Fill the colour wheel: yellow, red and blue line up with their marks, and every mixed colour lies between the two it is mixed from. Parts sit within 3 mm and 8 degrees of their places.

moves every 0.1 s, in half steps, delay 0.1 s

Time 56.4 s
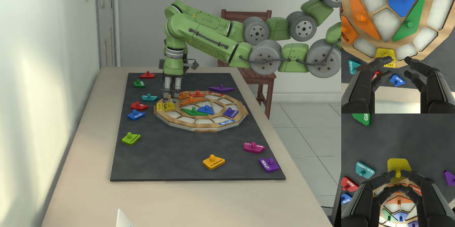C524 R508636636499600500590501543007t518489645i518512646m482505643r482495643e585589636 L501638584489599499514500401026t519521646i518479647m482479646r482522647e579592560

R521500422498564499500t500519490 L443496416497492512500e475492467
R521498424498564499500 L443496416499492513500
R521498424500566500500i500471484m500479488r500521488 L443494416499492513500
R520498426500566500500 L443496416497494512500
R521500428498566499500 L447496417497494512500
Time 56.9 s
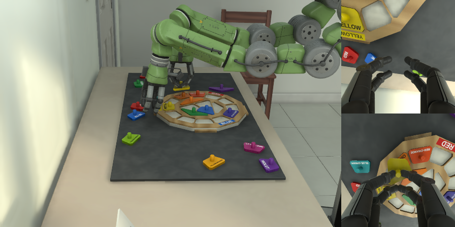C524 R513636615499600500599501483007t518489645i518512646m482505643r482495643e588593627 L485637561479598496521500402026t519521646i518479647m482479646r482522647e573590551

R520500435498564499500 L449496423497492512500
R518502440500564500500 L454496431497492512500
R516510454500558500500 L463500444496494509500
R513516466498550499500 L472506455497494507500
R510522478498536499500 L482516472
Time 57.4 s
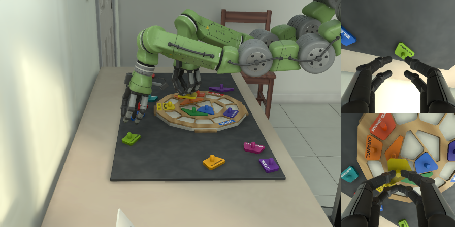C524 R518637598499600501573501432007t518489645i518512646m482505643r482495643e590596619 L471637541471595492528500404026t519521646i518479647m482479646r482522647e566587543

R507526488498522499500 L489524484498498504500
R504524495500510500500 L498524495
R503518499 L503516499
R504508502
L504500502
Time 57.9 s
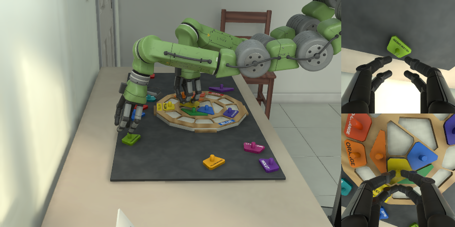C524 R519644594500600500559500419007t518489645i518512646m482505643r482495643e590600617 L467643537469595490529500404026t519521646i518479647m482479646r482522647e565587541

hold
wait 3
L505496504
hold
L505496504
hold
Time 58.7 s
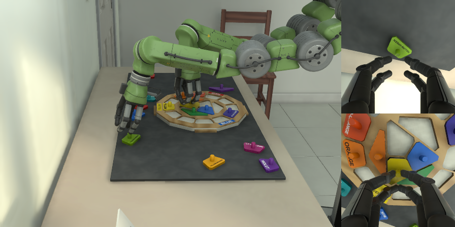C524 R519644594500600500559500419007t518489645i518512646m482505643r482495643e591600617 L468643537469595490529500404026t519521646i518479647m482479646r482522647e565587541

hold
hold
R503502503500502500500 L504508502
R502508505 L503518503
R500514504 L503524503
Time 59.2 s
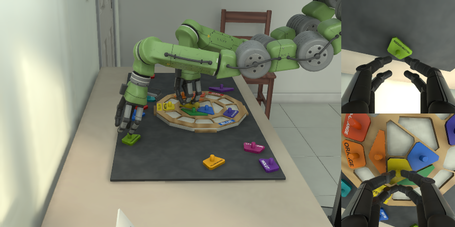C524 R519645594500600500558500419007t518489645i518512646m482505643r482495643e591600617 L468644537469595490529500404026t519521646i518479647m482479646r482522647e565588541

R501514503 L503522503
R503508503 L504514502
R504502502
hold
hold
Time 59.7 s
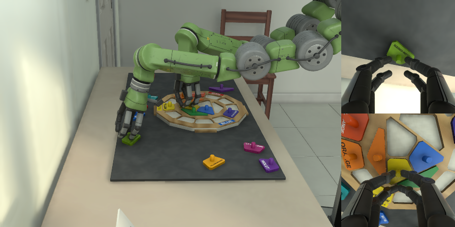C524 R518647595500600500558500419007t518489645i518512646m482505643r482495643e591601618 L468649537469595490529500404026t519521646i518479647m482479646r482522647e565589542

R504498502t500515493i500478489m500484491r500516491 L502500501t500498501i500503500m500502501r500496500
Rt500505498i500492497m500494498r500506498 L501500498t500492501i500506500m500507501r500491500
Rt500499500i500501500m500501500r500499500 Lt500495500m500510500r500494500
Rt500499500i500501500m500501500r500499500 Lt500493500i500506500m500506500r500494500
Rt500498500i500501500m500501500r500499500 Li500506500m500505500r500495500
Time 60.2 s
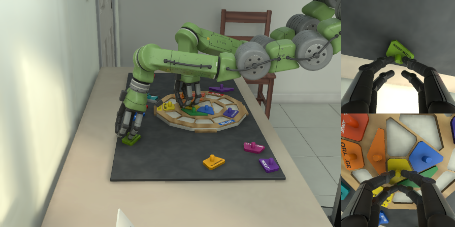C524 R518647595500600500558500419010t518487646i518514646m482507644r482493644e591601617 L467649537469595490529500404015t519515647i518484647m482486647r482515647e565589541

R504496502t500498500i500502500m500502500r500498500 Lt500495498i500506498m500506498r500493498
R504488502t500494500i500506500m500507501r500493501 Lt500488495i500516493m500516493r500484493
R502478501t500493501i500507500m500511502r500490502 Lt500485493i500521490m500520490r500480490
R502470501m500510502r500490502 L504490502t500488494i500517492m500512494r500488494
R503466503m500508501r500493501 L505482504t500489495i500516493m500510495r500490495
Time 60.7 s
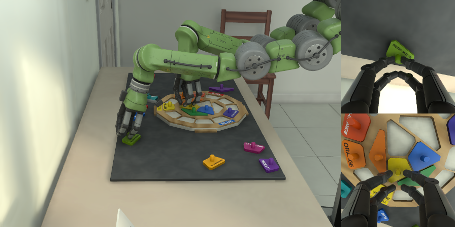C524 R518644595500600500558500419023t518480646i518520646m482515645r482485645e591601617 L467649537469595490529500404008t519511646i518487646m482495644r482506644e565589541

R506466507500502500500m500505501r500496501 L506468507500506500500t500491497i500514495m500508497r500492497
R510472513r500497501 L510456511500516500500i500513495m500507497r500493497
R516484522500504500500 L516452518500530500500m500506497
R523494532500506500500 L523458528500542500500t500493497i500510496m500504498r500496498
R529498543500508500500 L530464537500554500500t500495497i500508497m500502499r500498499
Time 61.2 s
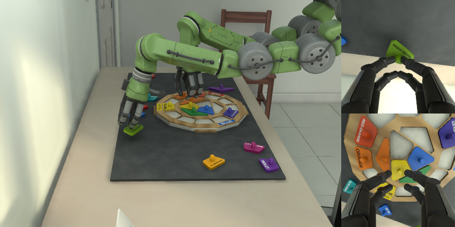C524 R520638598500600500556500417027t518479647i518521646m482521646r482479647e591599618 L469640540468595496514500401008t519511647i518487647m482494644r482506645e566589541

R533498554500510500500 L536472547500562500500t500496498i500506498m500501500r500499500
R539498561500510500500 L542482553500564500500i500505498m500500501r500501500
R542498564500508500500 L547492558500564500500t500494498i500508497m500503499r500497499
R543500567501508498500 L548496559500566500500t500493497i500510496m500504498r500496498
R543500567501510498500 L547498558501566498500
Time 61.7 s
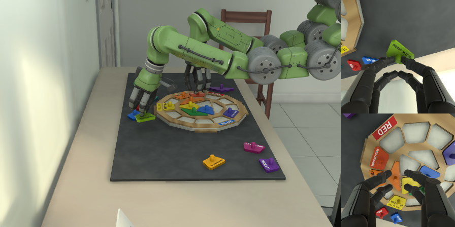C524 R530638613499600500549500413027t518479647i518521646m482521646r482479647e600603626 L479635554470594514458500409009t519511647i518487647m482494645r482507645e573593542

R543500567501510498500 L547498556501566498500t500494498i500509497
R543500567501510498500 L549500557500566500500
R543500567501510498500 L550500555500564500500t500493497i500510496m500504498r500496498
R543498565501510498500 L551498553500564500500t500493497
R543498565500508500500 L551498553500564500500t500494498i500509497m500503499r500497499
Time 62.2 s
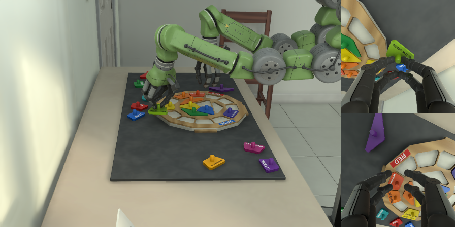C524 R540638631500600500541500409027t518479647i518521646m482521646r482479647e612604634 L492635569483594528414500449009t519511647i518487647m482494644r482507644e578594545

R542500564500508500500 L549500552501566498500
R539500561501510498500 L546500549501566498500
R535500555501510498500 L544502544500564500500i500508497
R530504546501508498500e512500507 L537508534500558500500t500495498i500507497m500501499r500498499e497472516
R523508536503508499500 L530516526500550500500t500496498i500506498m500501500r500499500
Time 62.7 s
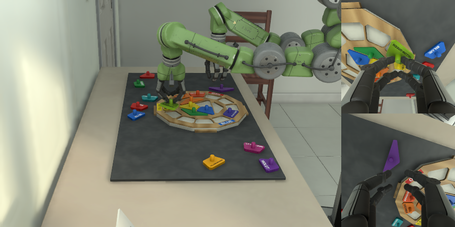C524 R550638647500600499533499406027t518479647i518521646m482521646r482479647e622604640 L505635583502595533400500506009t519511647i518487647m482494645r482507645e579591549

R516518522 L519524517500536500500i500505498m500499500r500500501
R511528514500502500500 L513530510500522500500
R506524507500502500500 L507524503500510500500i500507497m500502499r500499499
R504516502 L504516500t500495498i500508497m500503499r500497498
R503508499 L503508499i500509497m500504499
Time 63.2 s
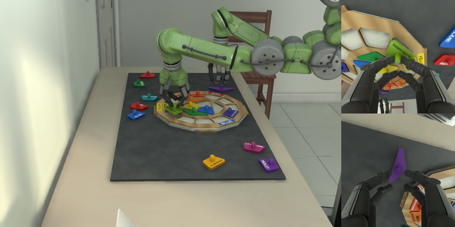C524 R553644652500600500529500404027t518479647i518521646m482521646r482479647e625608641 L509642586510595531405500530009t519512647i518487647m482493645r482507645e578589551

Lt500493497i500510496m500505498r500495498
Li500511496m500505498
Li500510496
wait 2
R501498498 L501498498
L502498496
R501500498
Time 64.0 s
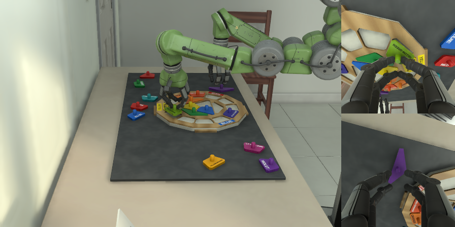C524 R553644652500600500529500404027t518479647i518521646m482521646r482479647e625609641 L509643586510595531404500530009t519511647i518487646m482494645r482507645e578590551

hold
hold
R503498499
R503502499 L502502501500502500500
R502510501 L501508503
R502518501 L501512503500502500500
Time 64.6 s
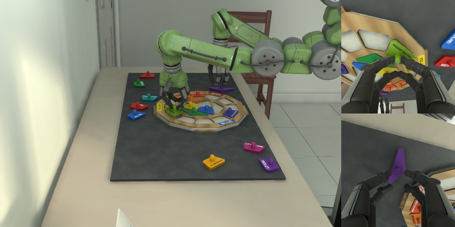C524 R553645651500600500529500404027t518479647i518521646m482521646r482479647e625609641 L509643586510595531405500530009t519511647i518487646m482494645r482507645e578590551

R502524501e503512499 L502514501
R502520501e503506499 L502512501
R503510499 L503506499
Li500511496m500505498r500495498
Li500512496r500494498
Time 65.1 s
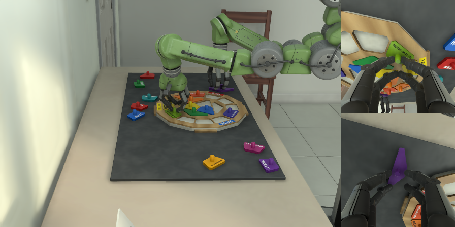C524 R553650651500600500529500404027t518479647i518521646m482521646r482479647e626611641 L509646586510595531405500531008t519511646i518487646m482494645r482507645e578591552

Lt500493497
R502500501t500505500i500495500m500495500r500506500 Lt500496499i500506498m500503499r500497499
Ri500489500m500490500r500510500 Lt500499500i500500499m500501500r500501500
R502500501t500505500m500494500r500505500 L501498498t500501500i500499500m500499500
Rt500505500i500495500m500495500r500506500 Lt500502500i500498500m500498500r500502500
Rt500503500i500499500m500499500r500501500 Lt500502500i500498500m500497500r500502500
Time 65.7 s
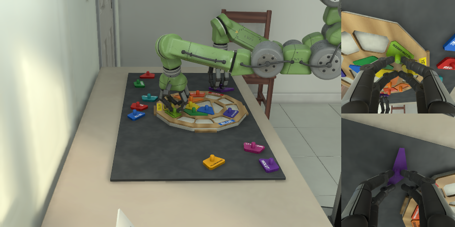C524 R553650652500600500530500404012t518485647i518512647m482514646r482486647e626612641 L509646586510595531405500531011t518512647i518485647m482493645r482508645e578591552

Rt500510496i500485494m500485494r500515494 Lt500503500i500497500m500497500r500503500
Rt500519490i500471484m500473485r500527485 L503494499t500509500i500492500m500489501r500510501
Rt500522488i500467480m500471483r500529482 L502484501t500510500i500494500m500489501r500511501
R502496501t500519490i500471483m500479488r500522487 L502474501t500506500i500497500m500491501r500509501
R502488501t500517491i500473485m500480489r500520489e500486500 L502466501t500501500m500495501e496494500
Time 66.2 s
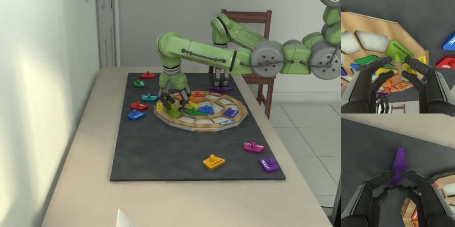C524 R553650652500600500530500404007t518488646i518510646m482505643r482495643e626612641 L508644586510595531405500531028t518522647i518478647m482482646r482518646e578590551

R502476496500496500500m500481489 L503466497t500499500
R501462487500490500500 L506468492r500501500
R500456476500478500500 L511478481497500501500r500501500
R499456462500464500500t500518491i500472484m500480489r500521488 L514488469495500502500
R497460446500452500500 L519498456493498501500
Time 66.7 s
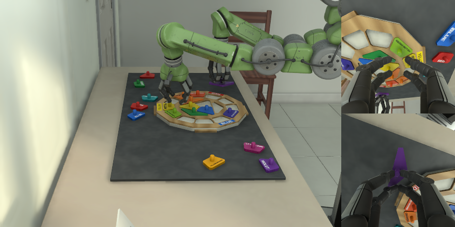C524 R553642648500600500541500409007t518488646i518510646m482505643r482495643e626606640 L510637583509595530405500531028t518522647i518478647m482479647r482521646e579589551

R496468430500442500500 L522500444492498503500
R493478421500436500500 L527500433489498504500
R492490414500436500500 L530500426488498503500
R494496410498436499500 L532500422488498503500
R494498410497436501500 L532502422488498503500
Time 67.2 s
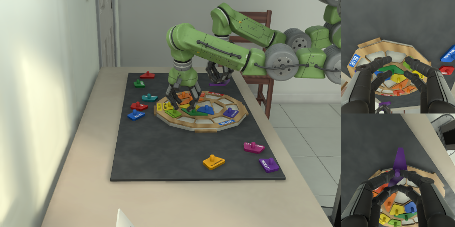C524 R551636628500600501583500444007t518488646i518510646m482505643r482495643e624599635 L516637566506598521404499529028t518522647i518478647m482479647r482521646e587591546

R495498412499436502500 L532500422487498501500
R495498412499436502500 L530496422487498501500
R495500417498436499500 L530494422486498502500
R496502424498436499500 L532494422486498502500
R500506436497440501500 L530494426488498503500
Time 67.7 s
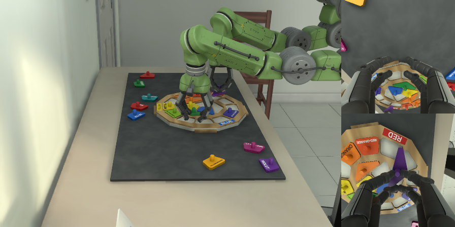C524 R549636605501600501600499501007t518488646i518510646m482505643r482495643e620596628 L524637545502599510404499527028t518522647i518478647m482479647r482521646e597592540

R503512449497446501500 L528494431488498501500
R503520464499458502500 L524494441488498501500e518506488
R501528478499472502500 L521496452490498502500
R500526491499486502500 L515496465
R501520498 L509496480496500500500
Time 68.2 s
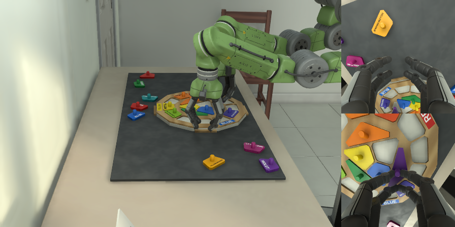C524 R549642594500600500592500539007t518488646i518510646m482505643r482495643e618597623 L530636529500600502403499525028t518522647i518478647m482479647r482521646e604593536

R504512502 L507498490
R504506502498500499500
hold
hold
hold
hold
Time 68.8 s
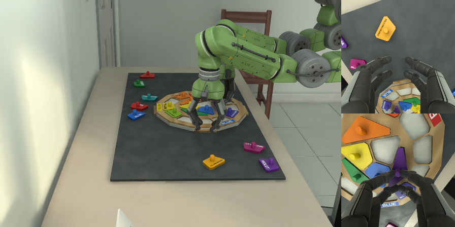C524 R549644594500600500592500540007t518488646i518510646m482505643r482495643e618599623 L531635526500600500403500525028t518522647i518478647m482479647r482521646e605592536

hold
R503498503 L503498503
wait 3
R501500503502504501500
R501502503502508501500
R501506503500508500500
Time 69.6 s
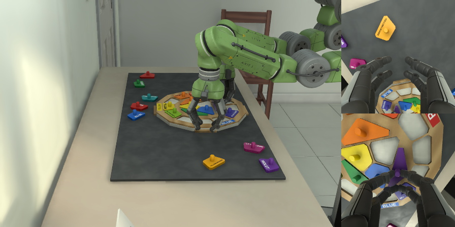C524 R549644594500600500593500538007t518488646i518510646m482505643r482495643e618599623 L531635527500600500403500525028t518522647i518478647m482479647r482521646e605592536

R502510501500506500500
R502512501
R502510501
R502506501
Re507472505
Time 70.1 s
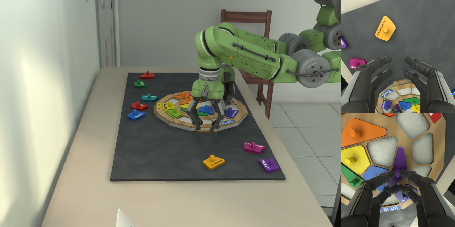C524 R549647594500600500594500535007t518488646i518510646m482505643r482495643e618601623 L531635527500600500403500525028t518522647i518478647m482479647r482521646e605592536

Re507470505
R504500502
Re501492503
Re500492500 Le496508500
hold
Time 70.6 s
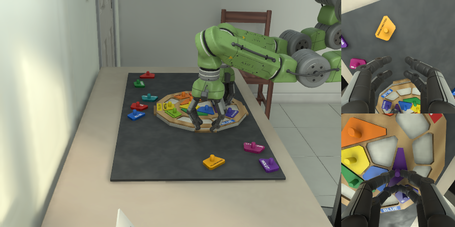C524 R549647594500600500594500535007t518488646i518510646m482505643r482495643e619598623 L531635527500600500403500525028t518522647i518478647m482479647r482521646e605592536

hold
R502498501t500514494i500478489m500484492r500516492
Rt500505498i500492497m500494498r500506498
Rt500499500i500501500m500501500r500499500
Rt500499500i500501500
R502498501t500499500i500501500m500501500r500499500
R502496501t500498500i500502500m500502500r500498500
R501488503t500494500i500507500m500507501r500492501
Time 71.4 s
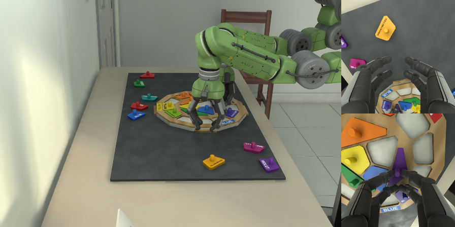C524 R549647594500600501594500535012t518485646i518513646m482507644r482492644e619597623 L531635527500600500403500525028t518522647i518478647m482479647r482521646e605593536

R503478503t500493500i500508500m500511501r500489501
R503466508t500496500m500510502r500490502 L497500507500494500500
R503460517m500507501r500493501 L489500515503486499500
R505468533m500504501r500496501 L475500526504474500500
R507482549500498500500i500501500m500503501 L460502537506462501500
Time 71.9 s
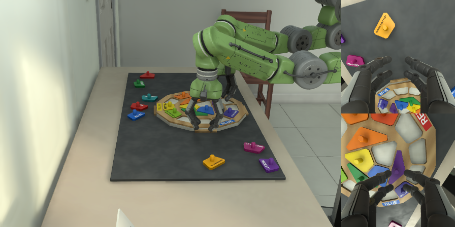C524 R549640597500600500594500535026t518479646i518521646m482519646r482480646e619594624 L529636529501600502402500518028t518522647i518478647m482479647r482521646e603594536

R510492568 L444504552511452500500
R509496583 L434504565513446501500
R511498594500498500500r500499500 L426504572514444504500
R514498602 L420504576515444506500
R515500605 L420500578516442507500
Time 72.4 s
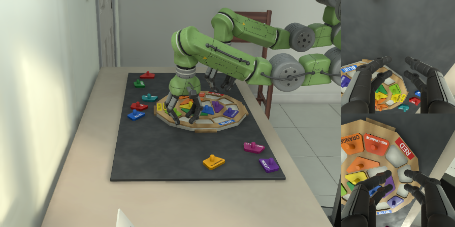C524 R551638617500600500593501536027t518479646i518521647m482521647r482479646e625593631 L511637544497599511404501472028t518522647i518478647m482479647r482521646e589597538

R513500604501498498500 L420496578516442509500
R513500604 L420496576514442513500
R513500604 L422496577513442515500
R513500604502498501500 L422496577513442515500
R513498604 L423494575511442516500
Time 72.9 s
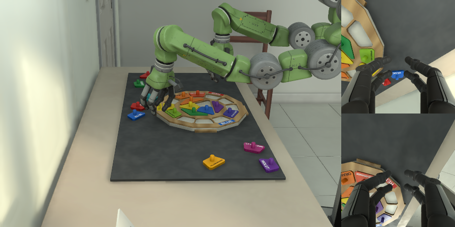C524 R554638645500600499593500537027t518479646i518521647m482521647r482479646e629594639 L489637565482597518432500427028t518522647i518478647m482479647r482521646e576598545

R514494602 L429494571508442517500
R514492602500498500500 L437498564508444517500
R512490597 L449502552505448513500
R512490586503498499500 L460506541503456512500
R509490569 L473516527502468510500
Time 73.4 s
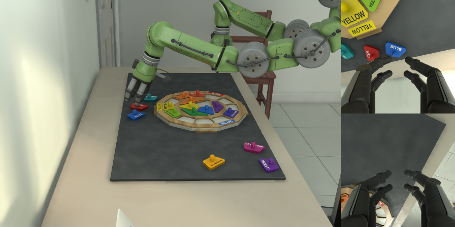C524 R557637672500600499592501539027t518479646i518521647m482521647r482479646e628592646 L471637581464593509476500403028t518522647i518478647m482479647r482521646e569593556

R507492553502498501500 L486524516502480505500
R506494536 L496524505501490503500
R506496522 L500518500
R502496510
hold
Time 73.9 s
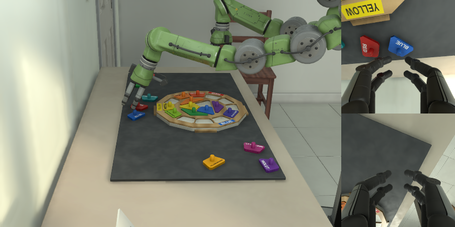C524 R558636684500600499592500540027t518479646i518521647m482521647r482479646e626590650 L468643584460592505488500401028t518522647i518478647m482479647r482521646e567591560

hold
hold
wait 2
R502498495e490528502 L502500495e497494501
Le500490500
hold
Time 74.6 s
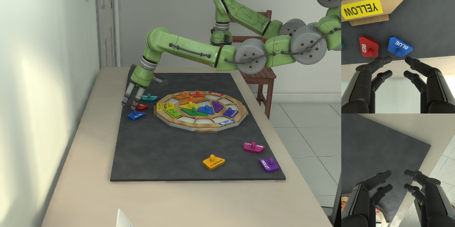C524 R558636683500600500592500540027t518479646i518521647m482521647r482478646e625592651 L468643584460591505488500401028t518522647i518478647m482479647r482521646e567591560

hold
hold
L503506499
L504514500
L504522500
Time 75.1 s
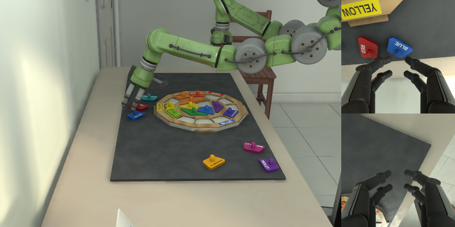C524 R558635683500600500592500540027t518479646i518521647m482521647r482478646e625594651 L468644584460591505488500401028t518522647i518478647m482479647r482521646e568590559

L502524501
L503516499
hold
hold
hold
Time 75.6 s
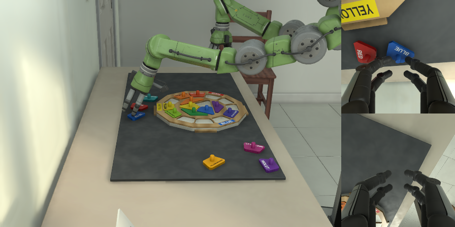C524 R558635683500600500592500540027t518479646i518521647m482521647r482478646e625594651 L468648584460591505488500401028t518522647i518478647m482479647r482521646e568592559

L503498499t500497500i500503500m500503500r500498500
L500500500t500491500i500509500m500508500r500492500
Lt500497499i500504499m500504499r500496499
L503500499t500489496i500517494m500517494r500483494
Lt500496500i500504500m500504500r500497500
Lt500501502i500498502m500501502r500499502
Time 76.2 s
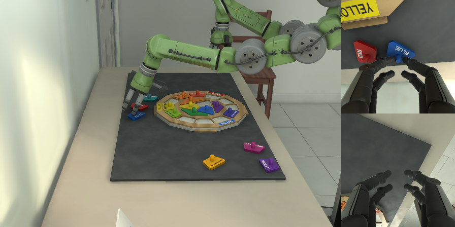C524 R558635683500600500592500540027t518479646i518521647m482521647r482478646e625594651 L468648584460591505488500401011t518514645i518487645m482487645r482513645e568591560

Lt500499500i500501500m500498501r500502501
L503498497t500489494i500518491m500515492r500485493
L503492499t500477488i500533482m500531482r500470483
R501498498 L503482499t500474486i500535478m500531480r500469480
R499498493500504500500 L507468499i500535478
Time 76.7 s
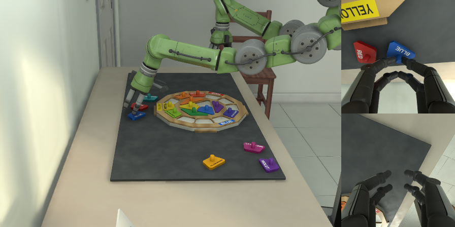C524 R558635683500600500592500540027t518479646i518521647m482521647r482478646e625594651 L468648584460591505488500401007t518512645i518489645m482495643r482506643e568591560

R493500486498512499500 L514456498500502500500i500534479
R483500473495522498500 L524454495500504500500m500528482r500472482
R474502460493530497500 L534456493500506500500t500476487i500533480m500527483r500472483
R461502445490538498500 L547466492500508500500
R451502433487544499500e465498495 L556474492500508500500t500477488i500532481m500526484r500473484e518520495
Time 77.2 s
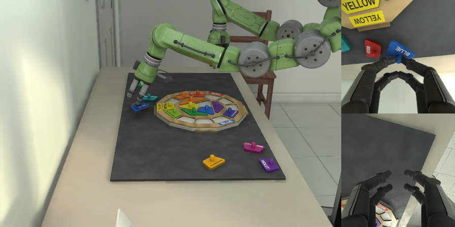C524 R554636678501600496597500526027t518479646i518521647m482521647r482478646e622594651 L472638584460591506486500401006t518512645i518489645m482496643r482506643e571594559

R443502427485546500500e461498494 L566484490498508499500e543540491
R438504422484546502500e459508495 L572492490500510500500t500478489i500531483m500525485r500475485e549546489
R434504421483546503500e476510496 L575502489501510498500e550546487
R430498421482546505500 L570498489501508498500t500479490i500530484m500524486r500476486
R427498422482546505500 L573500488499508497500t500480490i500529484m500523487r500477487
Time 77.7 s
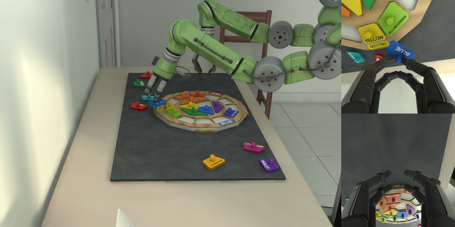C524 R538637658498599483599500485027t518479646i518521647m482521647r482478646e612594649 L489634582460591509477500403007t518512646i518489645m482496643r482506643e584605555

R425498423483546508500 L573500488498508499500t500481491i500527485m500521488r500479488
R425496423484546511500 L572500490500510500500t500482491i500526486m500520489r500480489
R424496425486548511500 L572502490501510498500t500483492i500524488m500518490r500481490
R419496425486548511500 L573502488499508497500t500484492r500482490
R418496424485546513500 L573500488498508499500i500523489m500517491r500483491
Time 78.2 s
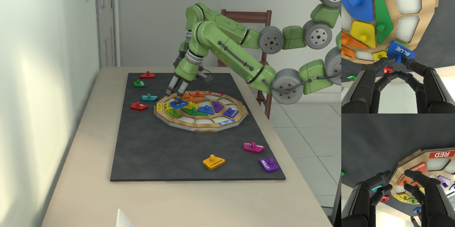C524 R517637638483595473583499445027t518479646i518521647m482521647r482478646e602599644 L508634579461591513470500405007t518512646i518489646m482496644r482506644e598613551

R415496425486546516500 L572500490500510500500t500485493i500522489
R414496427488548517500 L572502490501510498500m500516491
R411496428490548517500 L572502490499508497500r500484491
R409496429492546518500 L571500492499508497500
R412496433494546519500 L567502492499510497500
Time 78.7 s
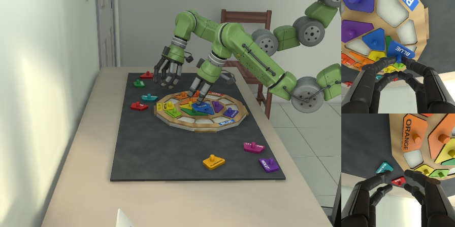C524 R494636618462589475553499415027t518479646i518522647m482521647r482478646e593600635 L527634577462591515462500407007t518512646i518489646m482495644r482506644e613618547

R420496438495546517500 L562506493500510500500
R433500449495542515500 L553512493500508500500
R447504461499536513500 L542518494501506498500
R466516474500526509500 L528526497499504497500
R480524485499516506500 L516528498
